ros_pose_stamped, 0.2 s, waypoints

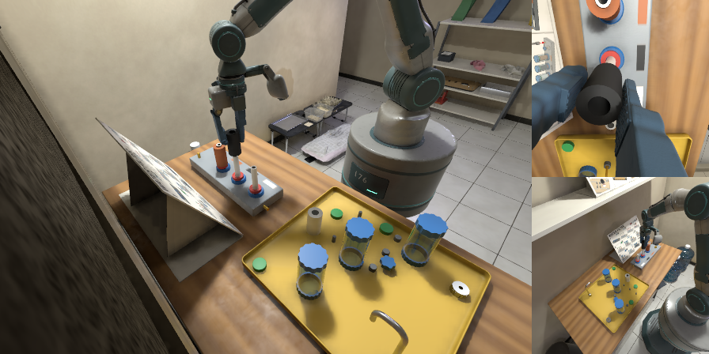R 522 -228 191, 0 0 -100, -97 26 0, 34. Base. Camera 857 328 569, -47 -61 -64, -77 63 -4
pose: {position: {x: 0.5215, y: -0.2280, z: 0.1912}, orientation: {x: -0.609, y: 0.793, z: -0.003, w: 0.000}}
gripper: {position: 0.0341}
base: {forward: 0.0000, left: 0.0000, turn_left: 0.000}

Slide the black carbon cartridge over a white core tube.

pose: {position: {x: 0.5217, y: -0.2283, z: 0.1898}, orientation: {x: -0.609, y: 0.793, z: -0.004, w: 0.000}}
gripper: {position: 0.0003}
